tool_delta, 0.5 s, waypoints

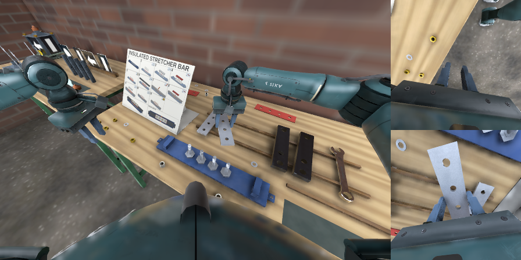R 120 372 394, 0 100 0, -100 0 0, 50. L -329 327 290, 0 100 0, -21 0 -98, 26. Base. Head 0 46. Camera 454, 0 72 70, 100 0 0

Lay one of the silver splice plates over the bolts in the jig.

R556529486500500435490 L500501500 B500500500
